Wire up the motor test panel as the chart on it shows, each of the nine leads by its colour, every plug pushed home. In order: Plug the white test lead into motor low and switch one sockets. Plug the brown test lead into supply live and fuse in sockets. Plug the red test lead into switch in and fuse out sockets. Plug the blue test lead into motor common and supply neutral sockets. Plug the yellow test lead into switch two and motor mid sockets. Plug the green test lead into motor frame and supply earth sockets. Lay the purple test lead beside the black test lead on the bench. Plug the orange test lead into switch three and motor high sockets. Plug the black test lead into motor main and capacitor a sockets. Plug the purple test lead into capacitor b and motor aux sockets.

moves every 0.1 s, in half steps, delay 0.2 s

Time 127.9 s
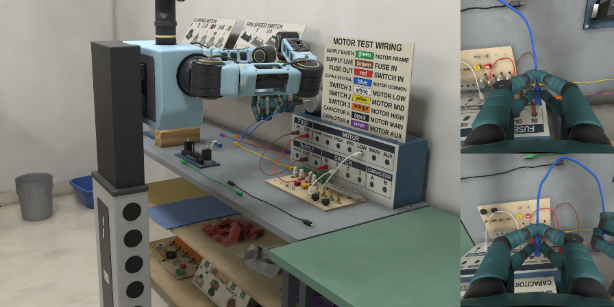C515 R547586709500600500458500591000t518496629i519505630m481511631r481489631e551548636 L531600743499600500457499590000t518503631i519494632m481490631r481511631e463551779

B500499501
B500497501
B500496501
B500496501
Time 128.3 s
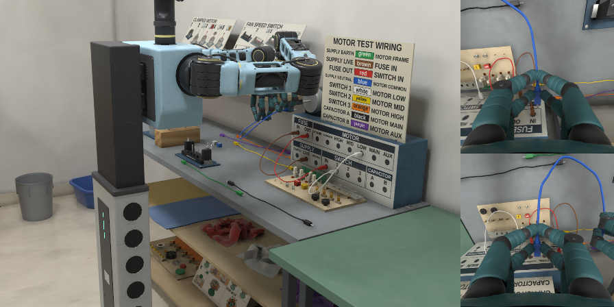C515 R546585711500600499457501590000t518496629i519505630m481511631r481489631e551548636 L530600745500600500457500590000t518503631i519494632m481490631r481511631e463551779

B500496501
B500495501
B500495502
B500494502
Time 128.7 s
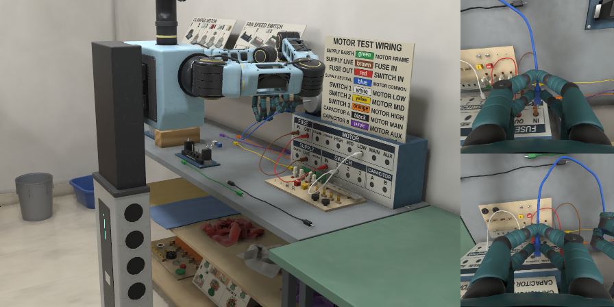C515 R547585709500600500457500590000t518496629i519505630m481511631r481489631e552548635 L531600742499600500457500590000t518503631i519494632m481490631r481511631e464551778

L499498496 B500493502
B500493502
B500493502
B500492502
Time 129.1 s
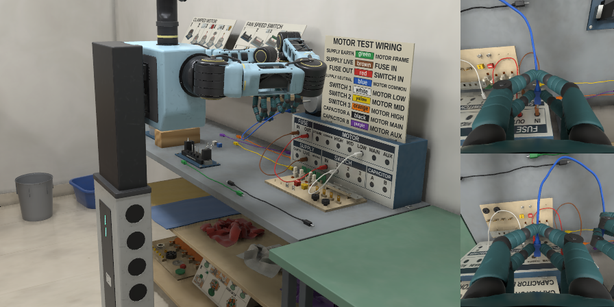C515 R548585707500600500457500590000t518496629i519505630m481511631r481489631e553548633 L532600741499600500456500590000t518503631i519494632m481490631r481511631e464551776

B501491502
B501491503
B500490503
B500490503
